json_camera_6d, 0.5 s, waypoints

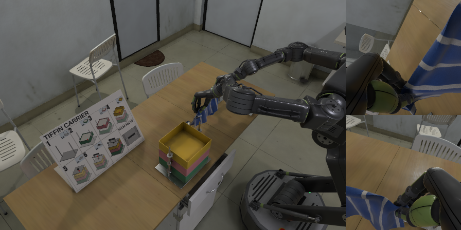R 248 -121 1434, -32 87 38, -74 -48 47, 0, tips 13 40 125, 22 50 126, 4 52 126, -13 47 122, -28 49 109. L 130 -23 1337, -31 88 37, 74 46 -48, 0, tips 15 -37 126, 21 -49 125, 5 -48 126, -13 -47 122, -28 -49 109. Base. Camera 1058, 1 -72 -69
{"right": {"position": [0.248, -0.121, 1.434], "rotation": [-0.595, 0.129, -0.793, -0.737, -0.481, 0.475], "gripper": 0.000, "thumb": [0.013, 0.040, 0.125], "index": [0.022, 0.050, 0.126], "middle": [0.004, 0.052, 0.126], "ring": [-0.013, 0.047, 0.122], "little": [-0.028, 0.049, 0.109]}, "left": {"position": [0.130, -0.023, 1.337], "rotation": [0.595, -0.128, 0.793, 0.742, 0.465, -0.482], "gripper": 0.000, "thumb": [0.015, -0.037, 0.126], "index": [0.021, -0.049, 0.125], "middle": [0.005, -0.048, 0.126], "ring": [-0.013, -0.047, 0.122], "little": [-0.028, -0.049, 0.109]}, "base": [0.000, 0.000, 0.000]}

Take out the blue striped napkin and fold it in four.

{"right": {"position": [0.301, -0.026, 1.464], "rotation": [-0.639, 0.275, -0.718, -0.739, -0.480, 0.473], "gripper": 0.000, "thumb": [0.017, 0.062, 0.117], "index": [0.020, 0.037, 0.120], "middle": [0.005, 0.046, 0.123], "ring": [-0.013, 0.048, 0.122], "little": [-0.028, 0.050, 0.109]}, "left": {"position": [0.178, 0.077, 1.363], "rotation": [0.605, -0.157, 0.781, 0.743, 0.466, -0.481], "gripper": 0.000, "thumb": [0.017, -0.061, 0.116], "index": [0.020, -0.037, 0.120], "middle": [0.005, -0.041, 0.123], "ring": [-0.013, -0.047, 0.122], "little": [-0.028, -0.049, 0.109]}, "base": [0.000, 0.000, 0.000]}
